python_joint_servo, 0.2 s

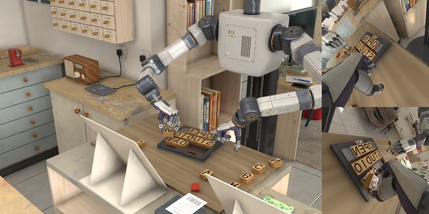R joints 52 31 -59 84 92 -77 -85, 525 -81 85, 17 10 -98, -51 86 0, 25, tips 15 19 124, 16 74 125, 6 45 62, -10 42 56, -22 42 51. L joints 58 56 -80 105 99 -57 -61, 437 178 68, 2 3 -100, 14 99 4, 33, tips 15 -13 124, 15 -79 125, 6 -44 74, -10 -40 66, -21 -39 59. Torso joints 824. Base. Camera 1596 930 825, -65 -65 -39, -70 72 -2
right.servo_j([0.903, 0.546, -1.030, 1.467, 1.608, -1.350, -1.481])
right.gripper.move(0.025)
right.move_thumb(0.015, 0.019, 0.124)
right.move_index(0.016, 0.074, 0.125)
right.move_middle(0.006, 0.045, 0.062)
right.move_ring(-0.010, 0.042, 0.056)
right.move_little(-0.022, 0.042, 0.051)
left.servo_j([1.018, 0.983, -1.403, 1.830, 1.729, -0.995, -1.064])
left.gripper.move(0.033)
left.move_thumb(0.015, -0.013, 0.124)
left.move_index(0.015, -0.079, 0.125)
left.move_middle(0.006, -0.044, 0.074)
left.move_ring(-0.010, -0.040, 0.066)
left.move_little(-0.021, -0.039, 0.059)
torso.move(0.824)
base.move(0.000, 0.000, 0.000)

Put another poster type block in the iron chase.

right.servo_j([0.984, 0.327, -1.100, 1.276, 1.657, -1.546, -1.890])
right.gripper.move(0.010)
right.move_thumb(0.016, 0.037, 0.121)
right.move_index(0.017, 0.058, 0.122)
right.move_ring(-0.010, 0.043, 0.056)
left.servo_j([1.028, 0.983, -1.387, 1.734, 1.868, -1.279, -1.551])
left.move_little(-0.022, -0.039, 0.059)
